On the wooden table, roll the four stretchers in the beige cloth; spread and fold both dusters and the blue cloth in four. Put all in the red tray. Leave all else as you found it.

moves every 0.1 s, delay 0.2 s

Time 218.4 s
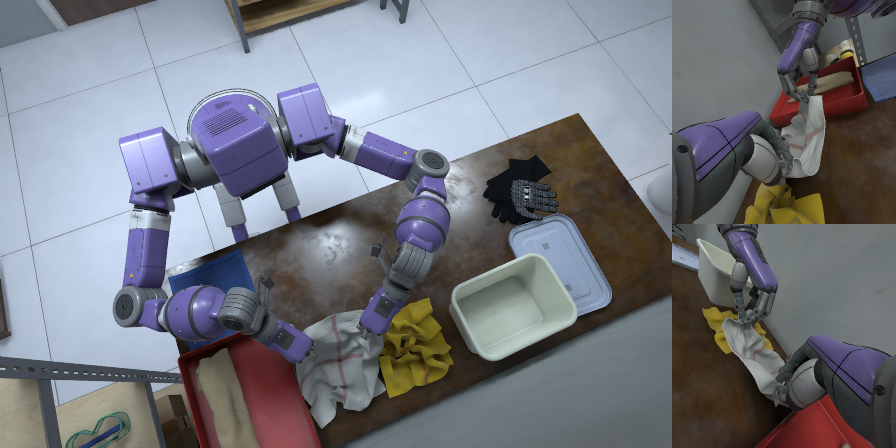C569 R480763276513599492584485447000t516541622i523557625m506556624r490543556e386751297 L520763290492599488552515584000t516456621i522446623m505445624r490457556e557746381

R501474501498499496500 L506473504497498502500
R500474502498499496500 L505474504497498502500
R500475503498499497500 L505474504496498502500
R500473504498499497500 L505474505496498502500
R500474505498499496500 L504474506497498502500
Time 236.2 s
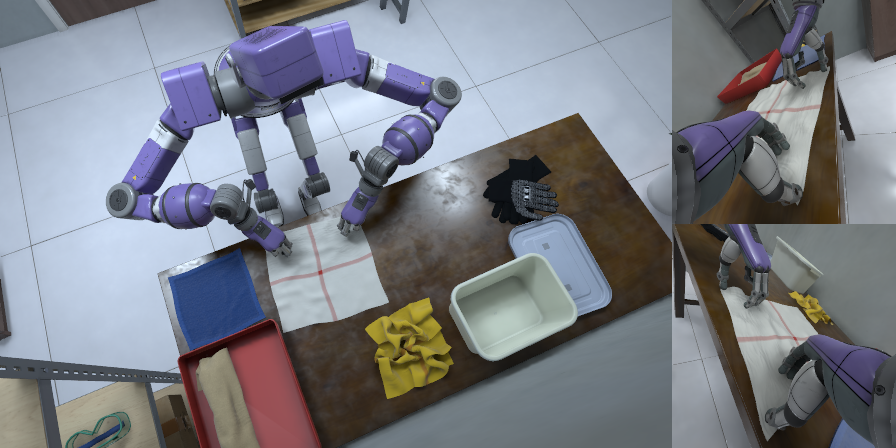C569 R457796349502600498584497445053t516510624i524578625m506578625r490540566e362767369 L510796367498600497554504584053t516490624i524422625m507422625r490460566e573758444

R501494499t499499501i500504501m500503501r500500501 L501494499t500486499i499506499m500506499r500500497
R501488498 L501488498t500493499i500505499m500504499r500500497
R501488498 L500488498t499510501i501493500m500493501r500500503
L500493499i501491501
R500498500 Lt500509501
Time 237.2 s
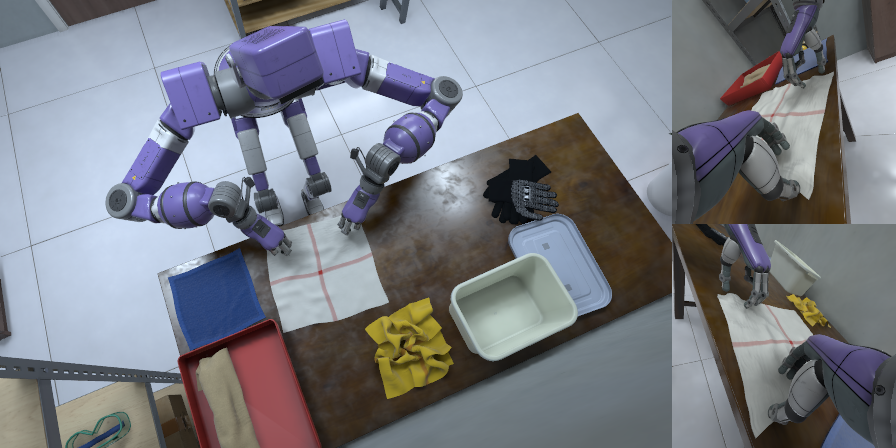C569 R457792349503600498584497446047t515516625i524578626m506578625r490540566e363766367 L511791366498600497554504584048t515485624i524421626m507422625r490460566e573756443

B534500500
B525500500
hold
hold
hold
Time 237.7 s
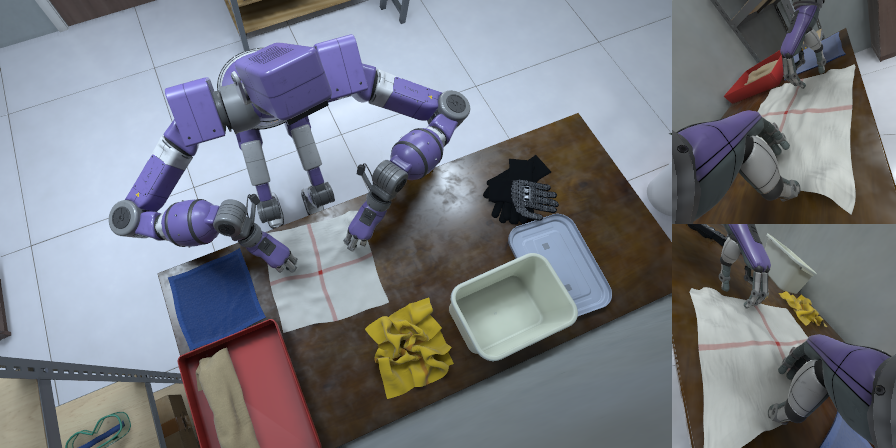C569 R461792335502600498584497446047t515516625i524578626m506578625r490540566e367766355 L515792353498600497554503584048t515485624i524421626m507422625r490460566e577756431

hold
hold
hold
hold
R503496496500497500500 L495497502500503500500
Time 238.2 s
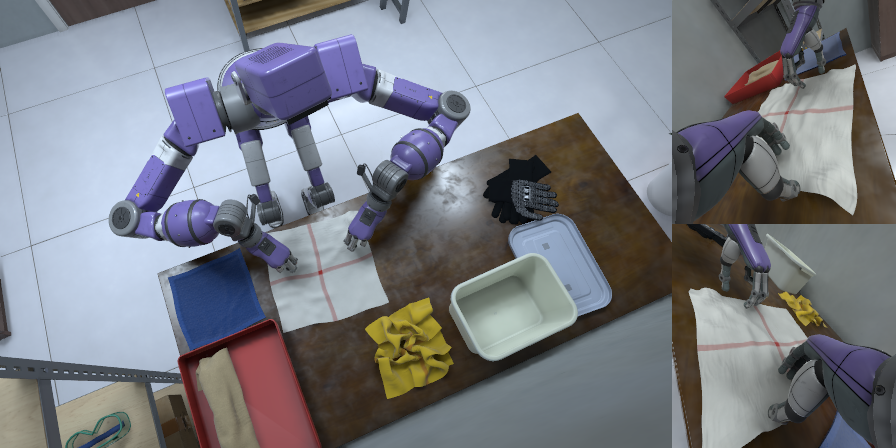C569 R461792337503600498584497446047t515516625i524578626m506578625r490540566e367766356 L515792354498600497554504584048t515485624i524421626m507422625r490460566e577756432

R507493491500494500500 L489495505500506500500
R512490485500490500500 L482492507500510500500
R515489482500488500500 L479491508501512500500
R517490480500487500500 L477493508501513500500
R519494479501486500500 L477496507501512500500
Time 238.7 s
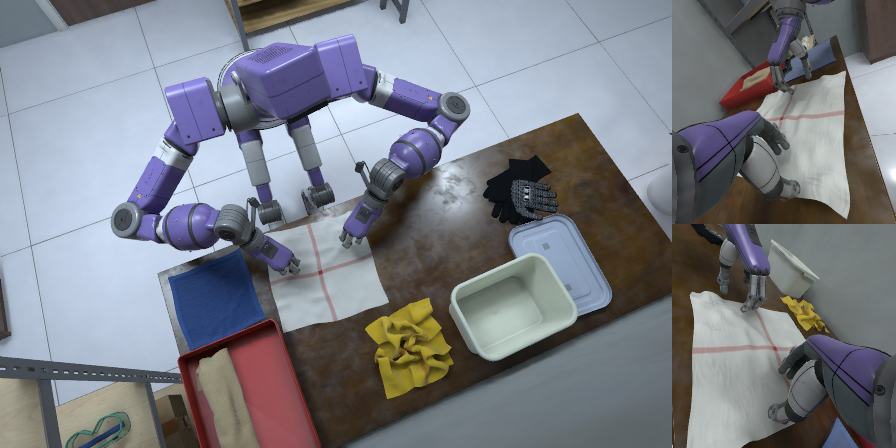C569 R465788331503600498590497457047t515516625i524578626m506578625r490540566e372765352 L508789357498600497565503576048t515485624i524421626m507422625r490460566e576756428

R522498477500485500500 L477499505500512500500
R525500474500484500500 L476500504500512500500
R527501473500485500500 L476501504500512500500
R529502472500485500500 L475501504500512500500
R530503472499485500500 L475502503500512500500
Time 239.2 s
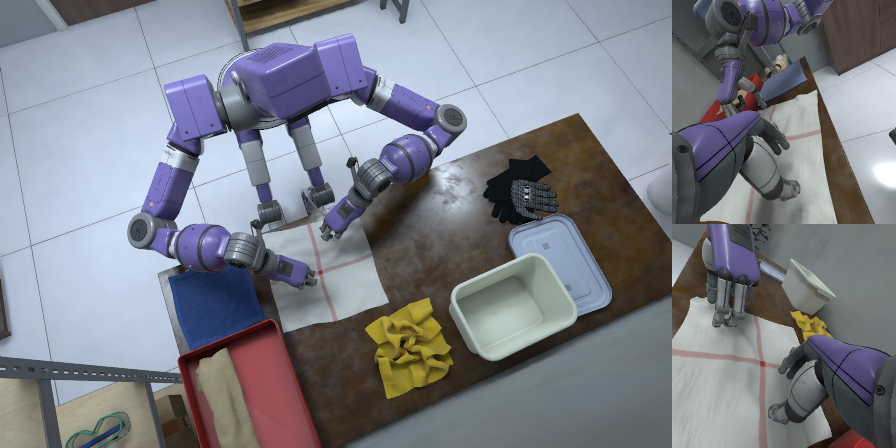C569 R476787320502600500598498480047t515516625i524578626m506578625r490540566e387764345 L497788360498600498578503562048t515485624i524421626m507422625r490460566e573759419

R530503472499484500500t500499500i500501500m500501500 L476502502500512500500t500501500
R528503474499484500500 L478502501500512500500
R525503477499485499500 L481502501500512500500
R520504481499485499500 L484503501500512501500
R515504485499486500500 L489503501500511501500i500499500m500499500
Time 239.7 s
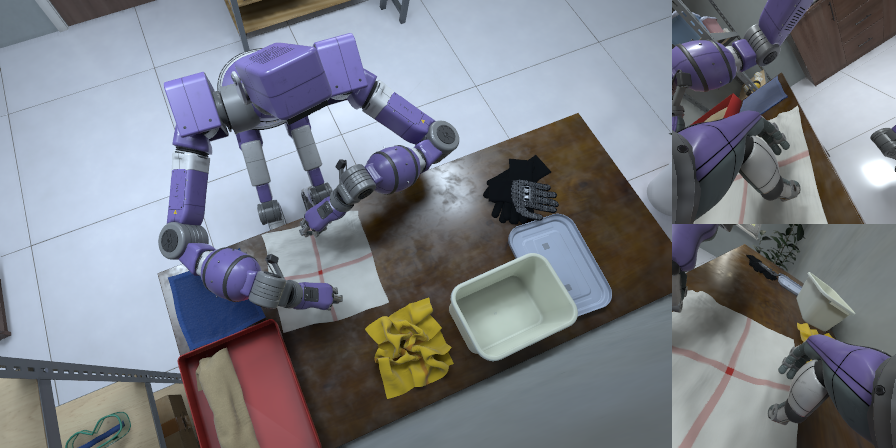C569 R491788306502600501600498508049t514515625i524579626m506579625r490540566e409761339 L485789361498600499590502544049t515485624i524421626m507422625r490460566e567762409

R510505490499489500500 L493505500500508500500
R506507495500493500500 L496506500500505500500
R502511497 L498509500
R502513498 L499512500
R501512498499500500500 L500511500e501502503
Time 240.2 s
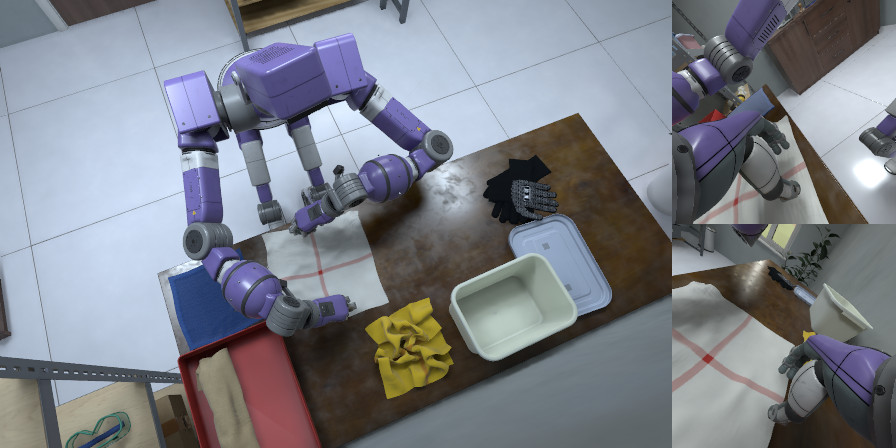C569 R497791301503600501596497528049t514515625i524579626m506579625r490540566e421758339 L480791361498600499596503529050t515485624i524421625m507421625r490460566e564764406

R500509499 L500508499
hold
hold
hold
hold
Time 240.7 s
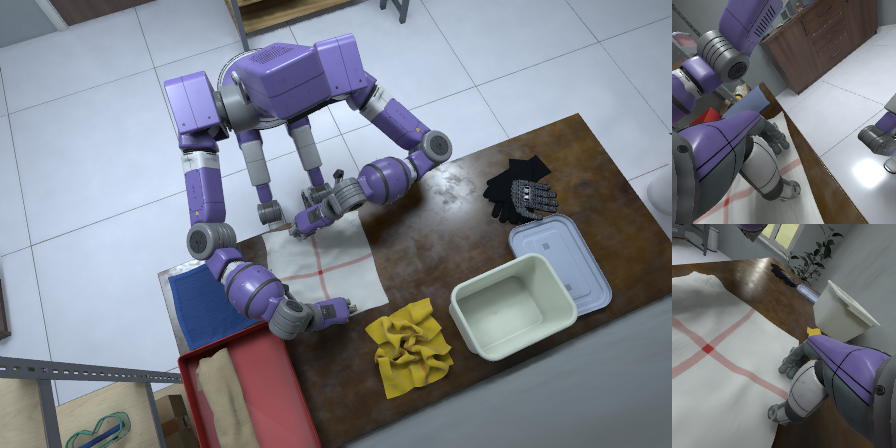C569 R497795300503600501596497528049t514515625i524579626m506579625r490540566e421759339 L480795361497600499595503530050t515485624i524421625m507421625r490460566e564765407

R500501500 L500501500
R500502500 L500502500
R500503500t501502500i500499500m500499500 L500502500t500499500i500501500
R500504500t501507499i500497499m500497499r500500499 Lt500494500i499503500m500502500r500500499
R500505500t501503500i500497500m500498500r500500501 Lt500498500i500502500r500500501
Rt501504500i500498500r500500501 Lt500497500i500502500m500501500r499500500
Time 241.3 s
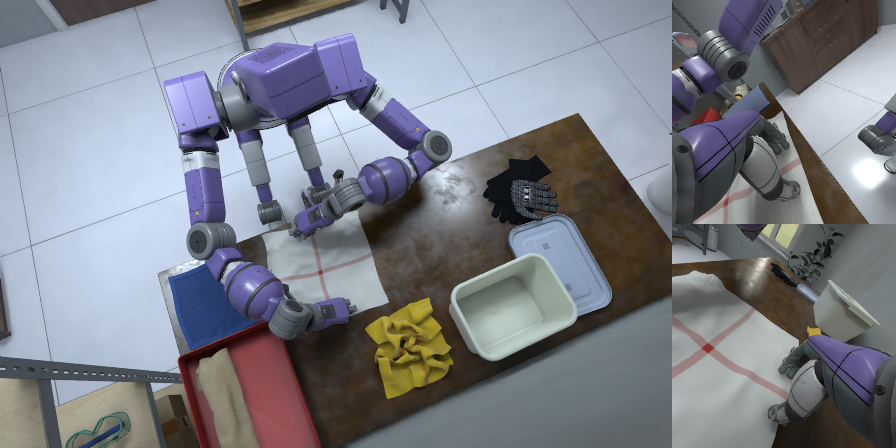C569 R497796300503600500596497528047t515516625i524578625m506578625r490540565e421759339 L480796361498600499595503530048t515485624i524422626m507421625r490460566e564765407

R501504500t501509499i500496500m500497500r500500499 L500502500t501492499i500504499m500504499r500500498
Rt500503500i500499500m500499500r500501500 L500503500t501486498i499507499m500506499r500500497
Rt501500500i500501500r501500500 Lt501486498i499507499m500507499r500500497
Rt500498500i500502500r500500501 Lr500500497
Rt500498500 Lt500498500i500503500m500503500r500500497
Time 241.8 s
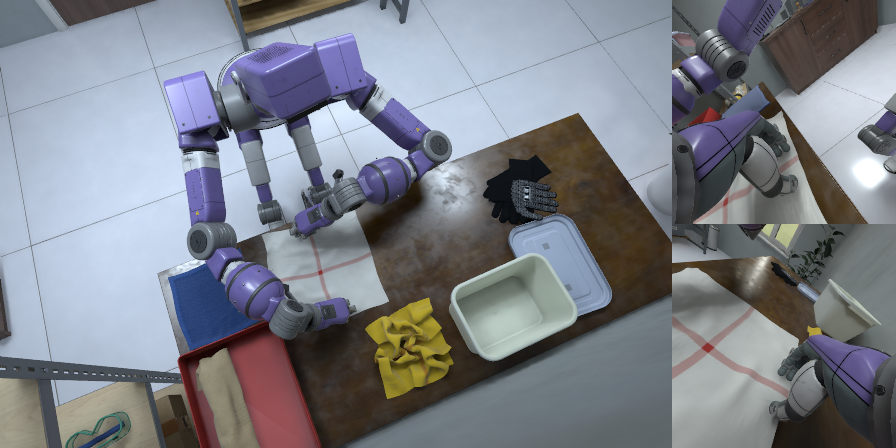C569 R498796300502600500596498528041t515519624i524575625m506576625r490541566e422759339 L480796361498600499595502530029t515472623i523429625m507428624r490460563e564766407

Rt500498500 L500502500t500501501m500501501r500500497
L500503500t500503501r500499497
Rt500498501
Lt500504501r500499500
Rt500497501 Lr500500502
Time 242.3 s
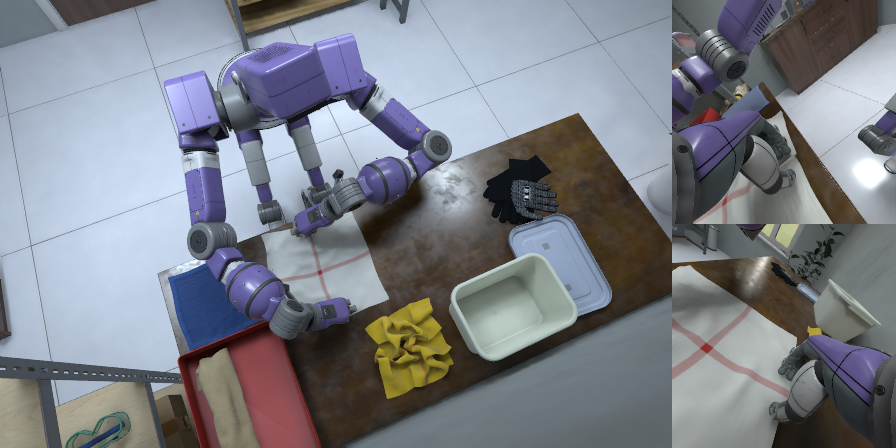C569 R498796300502600500596498528042t515519624i524576625m506576625r490540566e422759339 L480796361497600499595503530024t516470623i523432625m507430625r490459559e564766407

Rt501500500 Lt500504501i501499500r500500503
R499505500t501505500i500497500m500498500r500500499 Lt500506502i501498501m500499501r500501504
Rt500502500i500498500r501500500 Lt499508502i501497501m500498501r500501505
R500504500t500503500m500499500r501500500 Lt499509502i500497501r500501504
Rt501508498i500496499m500496499r500500498 Lt500510501i500497500m500498500
Rt501502500i500499500m500499500r499500500 Lt500510501i500497500m500498500
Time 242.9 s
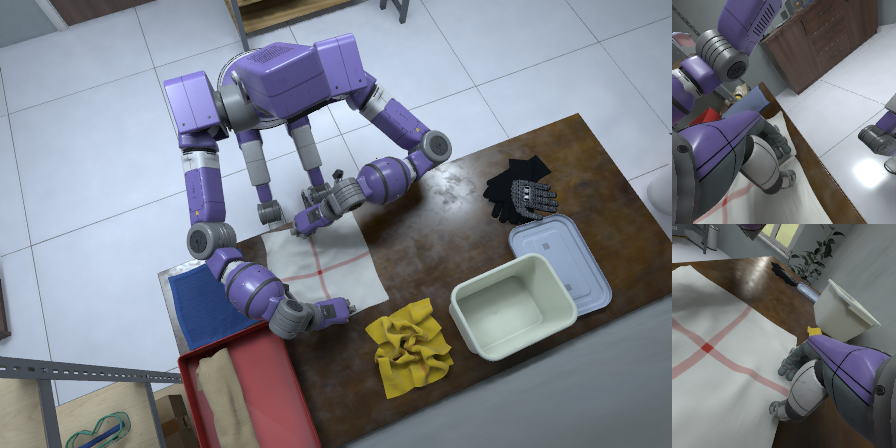C569 R497796300502600500596498528039t514520624i524574625m506574625r490540566e421759339 L480796361497600499595503530026t515471623i524430625m507429625r490460564e564766407

Rt501506499i500497499m500497499r499500499 Lt500511501
Rt500497501i500501501m500501501r500500501 L501503500t500510502
R500504500t501503500i500498500m500498500 Lt500510502i500501500
Rt501508499i500496500m500496500r500500498 Li500501500
Rt501513497i499493498m500493498r500500497 Lt500502500m500501500
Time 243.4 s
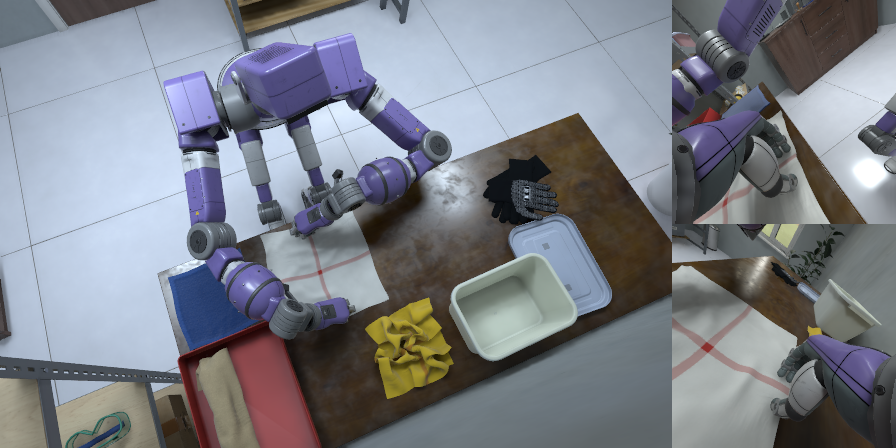C569 R498796300502600500596498528033t515523624i524572625m506572625r490540565e421759339 L480796361498600499595503530036t515478624i524427625m507427625r490460566e564766406

Rt501512498i499494499 Lt500494499i500502500m500503499
Rt501509498i499495499m500495499r500500497 Lt500498500m500502500
R500503499r500500497 L501503499t500498500
Rt500501500i500498500 Lt501493499i500504499m500503499r500500498
R500504499t499497502m500500501r500501497 Lt501487498i499506499m499506498r500500497
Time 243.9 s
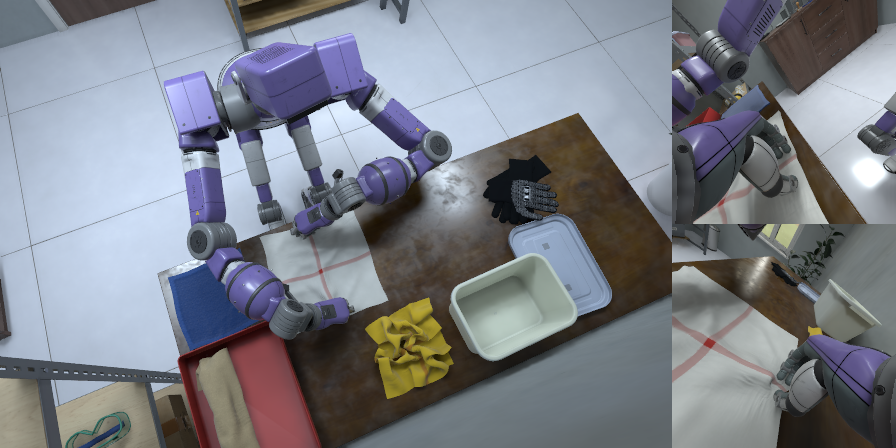C569 R498796301503600500596497528012t516537621i523564624m506564623r490540561e421760340 L480796361498600499595502530033t515477624i524429625m507429625r490460566e564766406

Rt499495502i501500501 L500502500t501486497i499506499m499506498
L500502500i499505499m500505499r500500497
Rt500500501i500498500m500498500r500501500 L500502500t500494498i500504499m500504499r500500497
Rt500499501i500499500m500499500r500501500 L500502500i500504500m500504500
Rt499497501 L500503500t500497500i500503500r500499497
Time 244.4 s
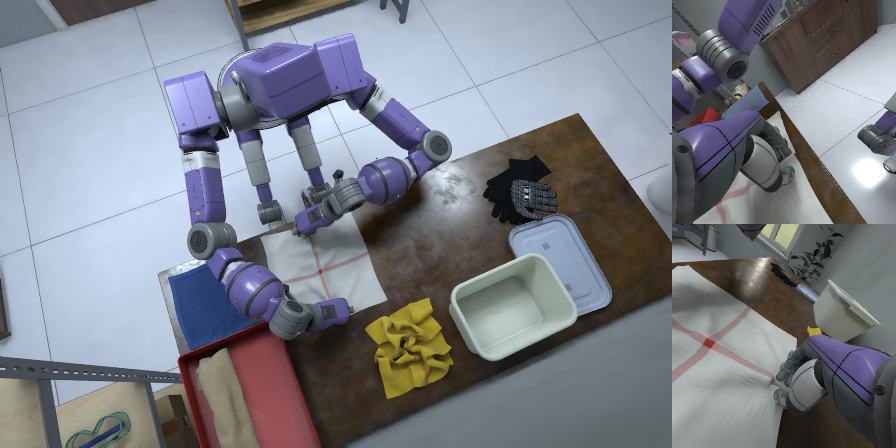C569 R498796300503600500596497528012t516536622i523563624m506563624r490542558e422760340 L480796361497600499595503530011t516463621i523437624m506437623r490460561e564766407

Ri500500501r500500501 Lt500497500i500503500m500503500
Rt499495502i500501501m500501501r500499502 Lr500499497
R499504500r500499503 Lt499501501m500501500r500499498
Rt500500501i500499500m500499500 L501503499t500498500i500502500m500502500
Rt500505499i500496499m500495499r500500501 Lt500497500i500503500m500503500r500499499
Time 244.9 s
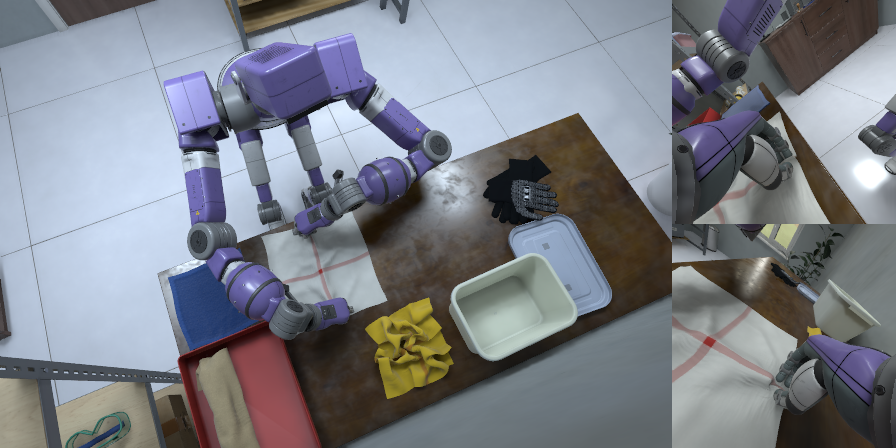C569 R498796300503600500596497528011t516536623i523562625m506563625r490541560e422760340 L480796361497600499595503530004t516460621i523441624m506441623r490459557e564766407

Rt501509497i500494498m500494498r500501498 Lt500496499i500503500r500499499
Rm500495498 L501504500i500503500m500503500r500499499
Ri499496499m500497499r500501497 Lt500496499i500503500m500503499
Rt500504499r500501497 L501503500
R500504500m500498500 Lt500495499i499503499m500503499
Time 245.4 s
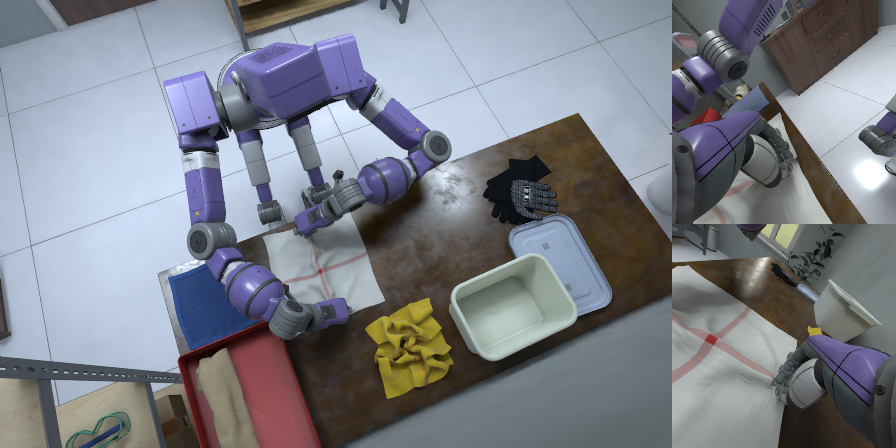C569 R498796300503600500596497528000t516542621i523557624m506557623r490542558e421760340 L480796361497600499595504530000t516458621i523444624m506444623r490457556e564766407

Rt500505499i500497500m500497500
Rm500497499r500500499 Li499504499
Rt501506498i500496499m500497499 Lm500503499
Rt500507498m500496499 Lt501495498
hold
Lm500503499
Ri499496499m500496498
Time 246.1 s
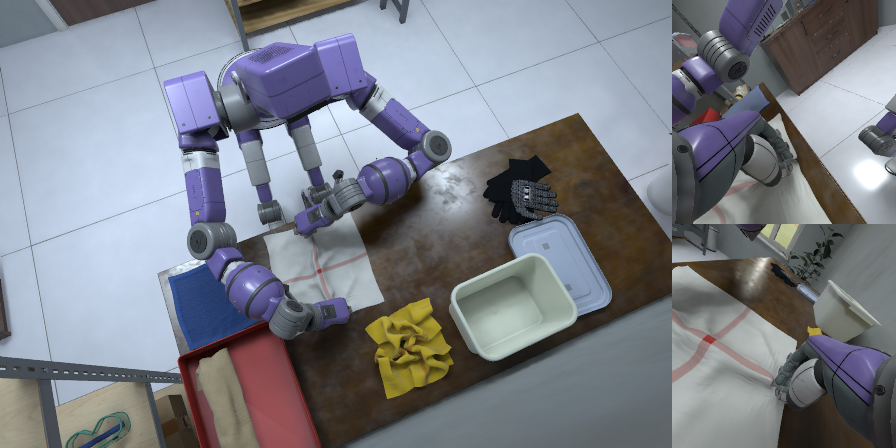C569 R498796300503600500596497528000t516542622i523556624m506557624r490543556e421760340 L480796361497600499595503530000t516458622i523444624m506445623r490457556e564766407

hold
L501503500
R499503499t500507497m499495498 L501502500
R499500499i500496499 L501499500
R500497499500499501500 L501496500500500499500
R500493500 L501492499500500499500t501494498i500504499
R501490501500499501500 L500489499500499499500m499503499
R500488500 L500488500501499499500
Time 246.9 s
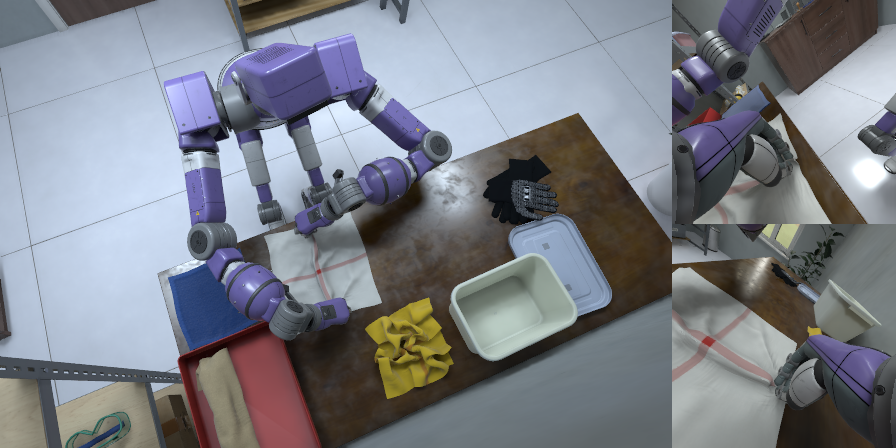C569 R498795300502600501596498528000t516544622i523553624m506555624r490543556e422759339 L480795361498600499595502530000t516458622i523444624m506445624r490457556e564765406

R501487500 L500487500i499505499
R501486500500499501500 L500486500t501493498m500503499
R502484501 L501484500500499499500
R502482501 L501482500m500504498
R503480501500499500500 L502480500t501492497i499505498
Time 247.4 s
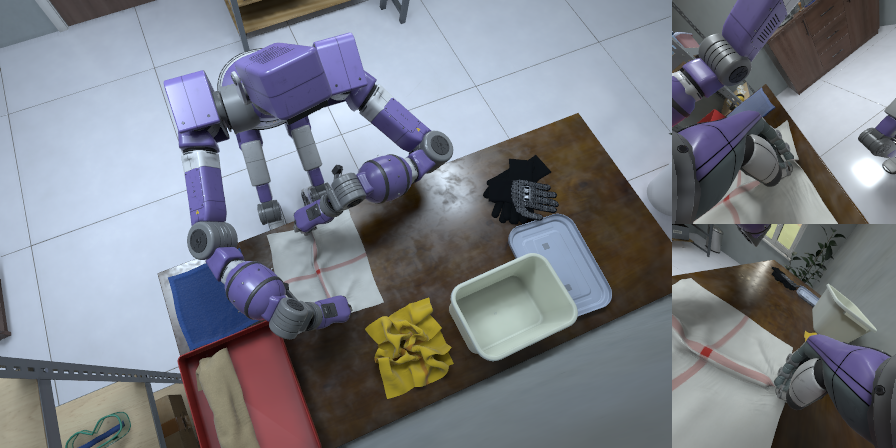C569 R498788300501600500596499530000t516544621i523553624m506555624r490543556e423755338 L481788361499600500595501531000t516458622i523445625m506446624r490457556e564762404

R505478501500498500500 L502479501
R506478502500498501500 L504477501
R507477503 L504477501501499499500
R508477503500499501500 L505477501
R508479502 L505479501
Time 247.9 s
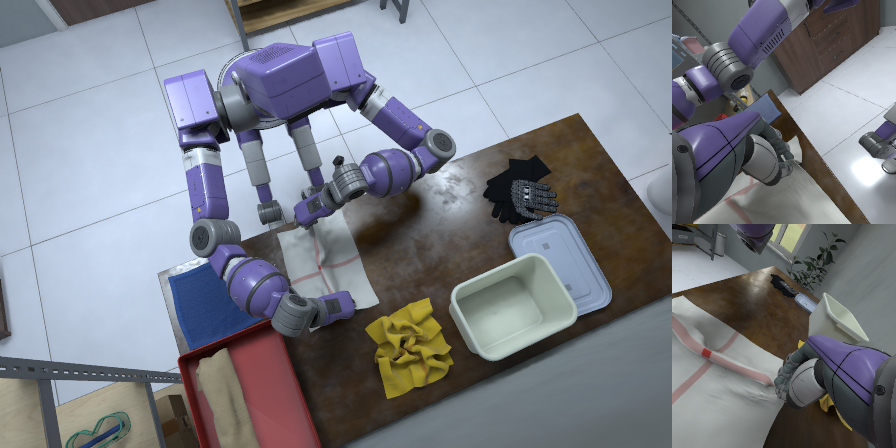C569 R501775302500600500595500532000t516544621i523553624m506555624r490543556e427748338 L482775361500600500595500532000t516458622i523445625m506446624r490457556e565755401

R509479503500499499500 L506480501500500499500
R509481503 L507482502501500498500
R510483503501500498500 L508482503501500497500
R512484503501500497500 L510483504501500497500
R514484504501500497500 L513484504501500497500
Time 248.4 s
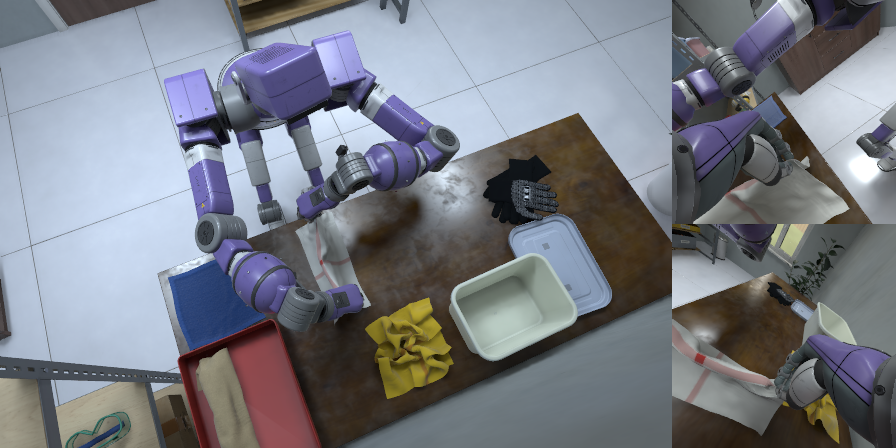C569 R505766303501600501594499533000t516544621i523553624m506555624r490543556e433741338 L485766362503600501595497532000t516458622i523445625m506446624r490457556e565749400

R515484505501500497500 L515485505501500497500e506486506
R516485505501500497500 L516485506501500497500
R516486505500500497500 L515486505
R513490504500500498500 L512490504501500498500
R508494503 L508494503
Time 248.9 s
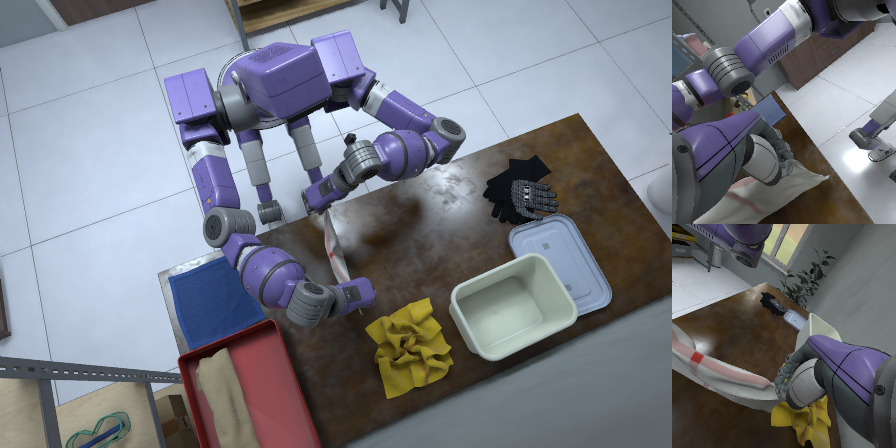C569 R513758305507600503594493533000t516544621i523553624m506555624r490543556e439736340 L493758365508600503594492532000t516458622i523445625m506446624r490457556e568743403

hold
L501499500
hold
hold
hold
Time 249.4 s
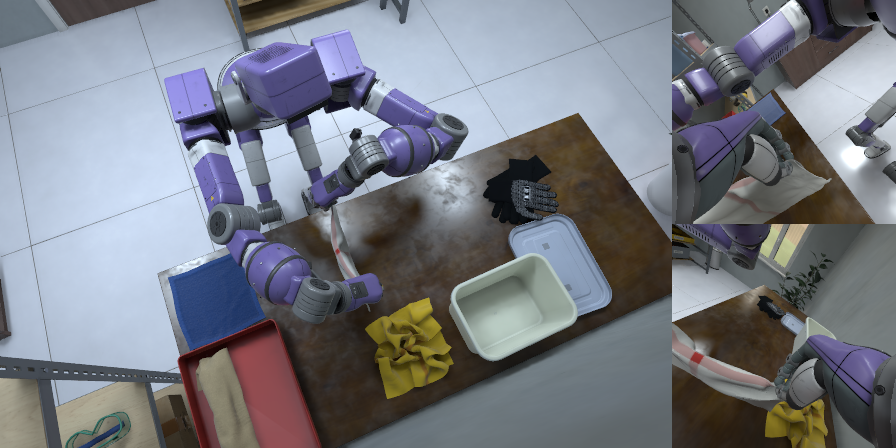C569 R515756306507600503594492533000t516544621i523553624m506555624r490543556e441735341 L495756366509600503594491532000t516458622i523445625m506446624r490457556e569742404

hold
hold
hold
hold
hold
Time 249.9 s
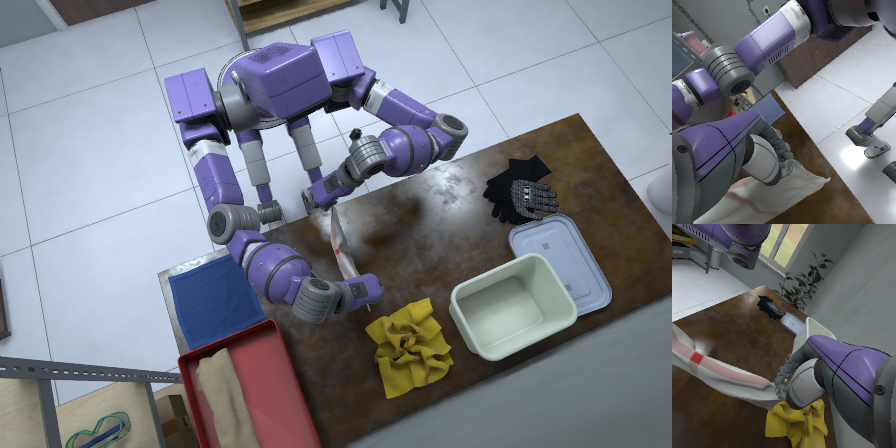C569 R515756306507600503594492533000t516544621i523553624m506555624r490543556e440735341 L495756366509600503594491532000t516458622i523445625m506446624r490457556e569742403

hold
hold
hold
hold
hold
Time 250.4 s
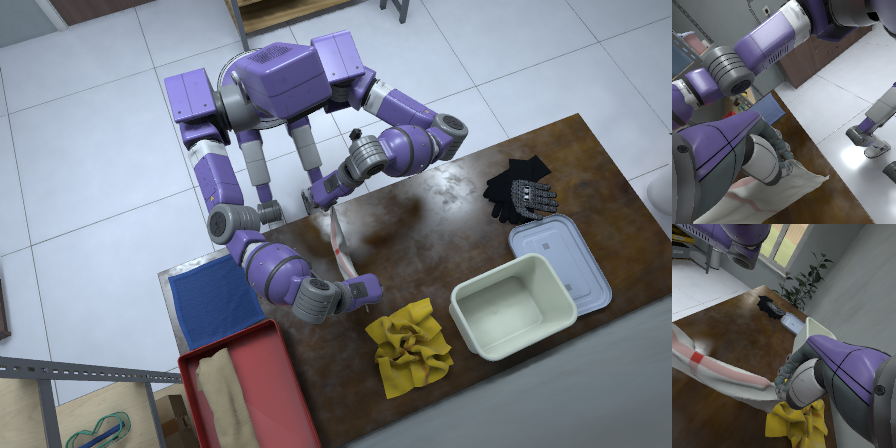C569 R515756306507600503594492533000t516544621i523553624m506555624r490543556e440735341 L495756366509600503594491532000t516458622i523445625m506446624r490457556e569742403

hold
R505502501501500499500 L504502502500500499500
R510504503501500497500 L509504503500500498500
R513506505501500496500 L512507504501499498500
R512508504501501496500 L511509504501499497500
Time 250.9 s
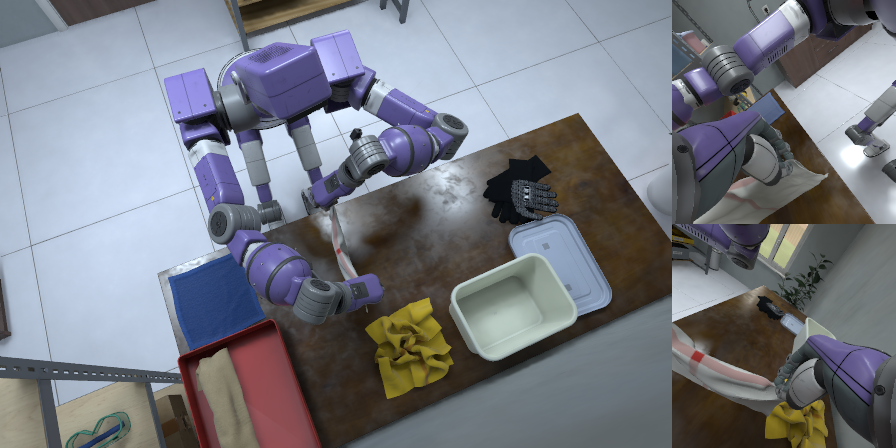C569 R517757307509600504594490533000t516544621i523553624m506555624r490543556e442735341 L497757366510599503594489532000t516458622i523445625m506446624r490457556e570742405

R507511502501501496500 L506511503501500496500
R502512500501500496500 L501513501501500496500
R496514499501500496500 L496514498501500496500
R492515497501500496500e485515495 L493515497501500496500
R490516496502500496500 L490515497502500497500
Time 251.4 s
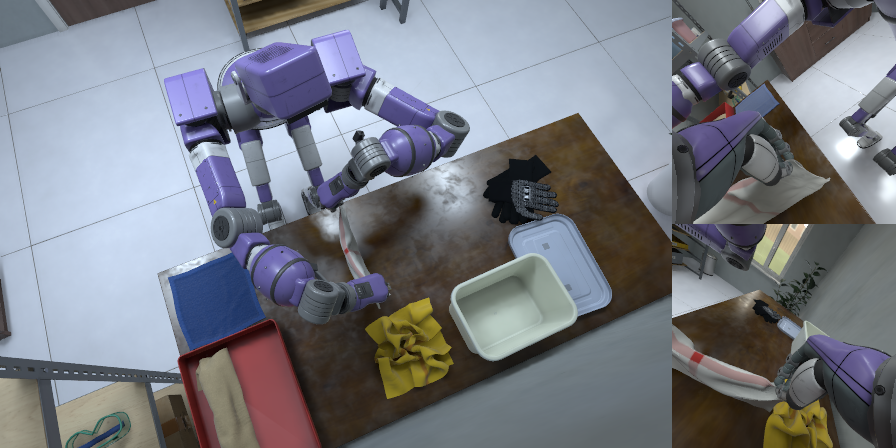C569 R520763308516599505593483532000t516544621i523553624m506555624r490543556e440742341 L499763367516599505593483533000t516458622i523445625m506446624r490457556e570744406

R489516496502500496500 L489516497502500497500
R488517497502500496500 L488516496501500496500
R487517496501500497500 L487516495501500496500
R485517495501500497500 L485517495501500497500
R485517495501500496500 L485517495501500497500
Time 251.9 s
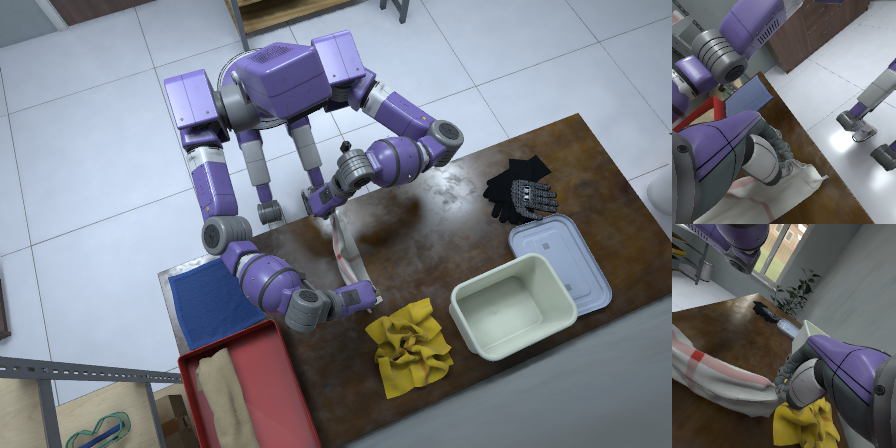C569 R514771306523597508592476531000t516544621i523553624m506555624r490543556e432751339 L494771365523597508592476532000t516458622i523445625m506446624r490457556e565747400

R483518494501500496500 L484517495501500497500
R483517494502500497500 L483516494501500496500
R483517494502500497500 L482517494501500496500
R483516494501500497500 L482517494501500497500e485502485
R483515494501500496500 L484515494501500497500
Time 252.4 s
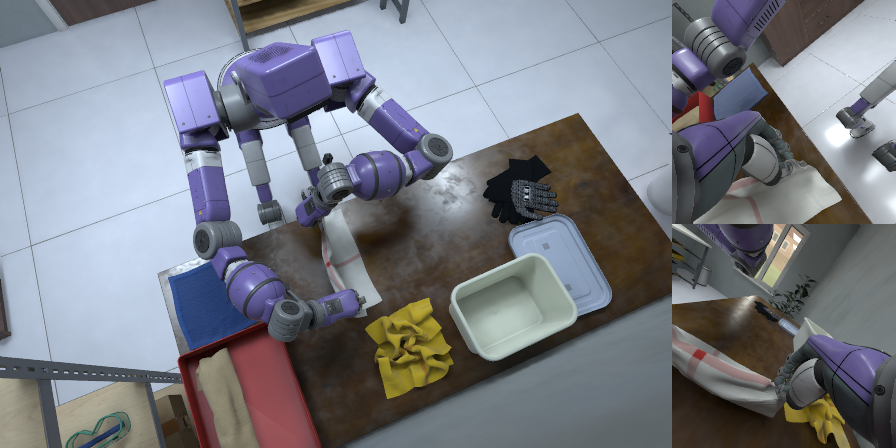C569 R506780303529595510590469530000t516544621i523553624m506555624r490543556e424759340 L485780363529595510590469531000t516458622i523445625m506446624r490457556e558750391

R483515494501500496500 L484514494500500497500
R484514494501500497500 L484513494500500497500
R484513495501500497500 L483513495501500497500
R484512495501500497500 L484513495501500496500
R485512495501499497500 L485512495501500496500
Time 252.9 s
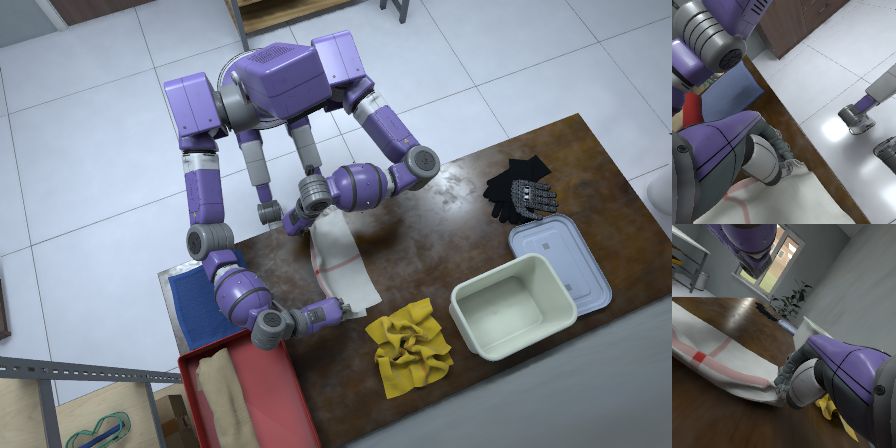C569 R497788300535593512588463530000t516544621i523553624m506555624r490543556e418765341 L476788359535593512588463531000t516458622i523445625m506446624r490457556e550751384

R486511495502500497500 L486511495501500497500
R487510495502500497500 L487510495501500497500
R489509496501500498500 L489508497
R492507497500500498500 L492506497500500499500
R494505498 L494505498
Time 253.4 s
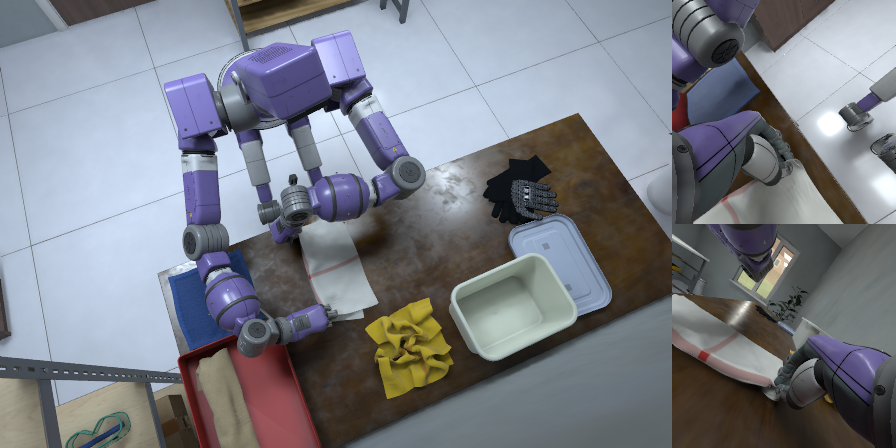C569 R491793298540591514586458529000t516544621i523553624m506555624r490543556e415768342 L470793357540591514586458530000t516458622i523445625m506446624r490457556e541753379

R497503499 L497503499
L499502500
hold
R500500500 L500500500
hold
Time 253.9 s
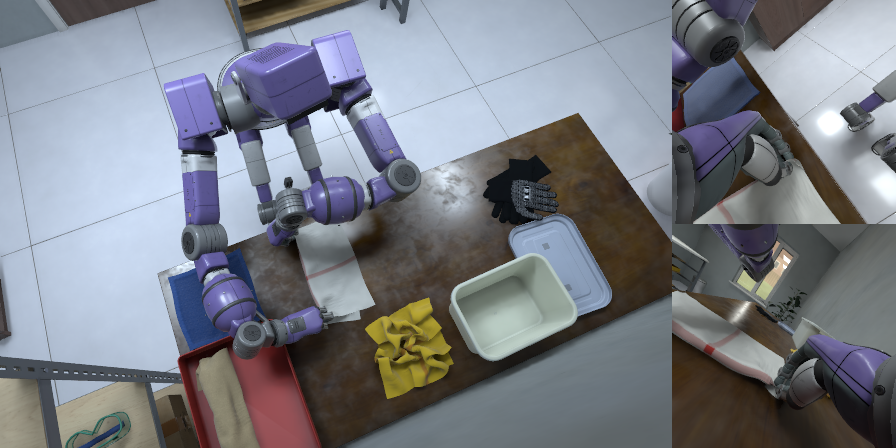C569 R489794297541590514585457529000t516544621i523553624m506555624r490543556e414768342 L469794357540591514585458530000t516458622i523445625m506446624r490457556e540754378

hold
Rt500501500i500501500m500499500r500499502 Lt500497499i500502499m500501500r500501502
Rt499493502i500506501m501504501r500499505 Lt500505501i500496500m500495501r500501505
Rt499487503i501509502m501508502r500497507 Lt499511502i500493500m500492501r500504507
Rt499487502r500498507 Lt499512502i500492501m501492501r500502507
Rr500499505 Lr500501506
Rm500502500r500500503 Li500498500
Lt500501500
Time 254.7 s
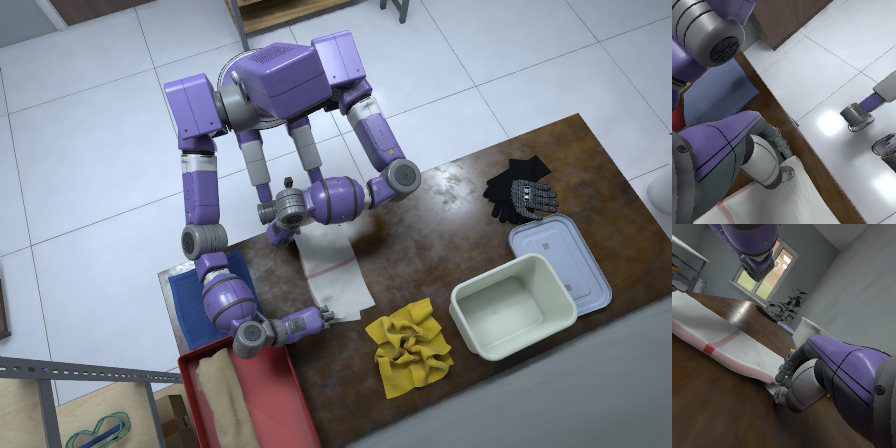C569 R489794297541590514585457529015t515532624i524562626m507562626r490540564e414768342 L469794357540591514585458530016t515468624i523437625m506438625r490460564e540754378

Rt500499501
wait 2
R499498500500500501500t500498501i500501500 L498498499500500501500
R499496500499500502500t500497501i500502500m500501500 L496495499500500502500t500501500i500499500m500499500
R499492500499500504500t500498500 L496492499499500503500
R498490499499500505500m500501500 L496490499499500504500t500502500i500498500m500498500
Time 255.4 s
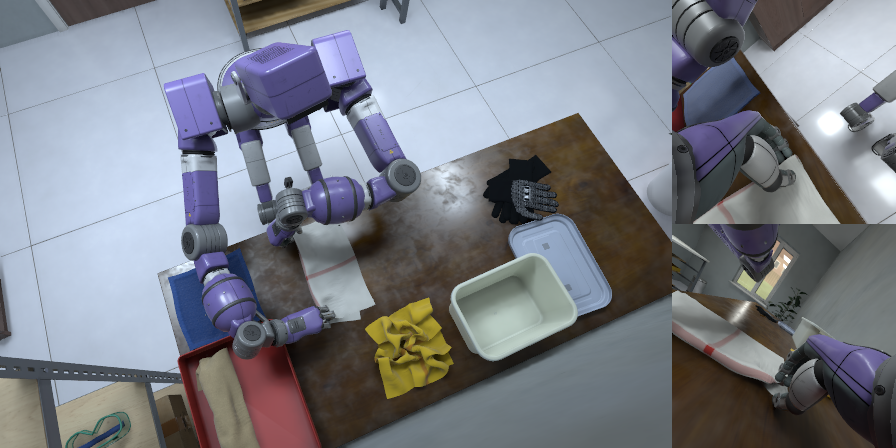C569 R489794297539591513586458530020t515529625i524564626m507564625r490540566e413768342 L468793356539591514586459530019t515470624i523436625m507436625r490460566e539753378

R497490499498500505500m500501500e496490496 L498490499499500505500
R496490499498501505500t500499500i500501500m500501500e493491496 L499490499498499505500t500502500i500498500m499498500
R496490500499506505500t500498500i500502500m500502500 L502490500497495505500
R495490501500511505500 L504490500496490505500t500503500i500497500m500497500
R493490503501513505500t500497500i500503500m500503500 L507490501496488505500
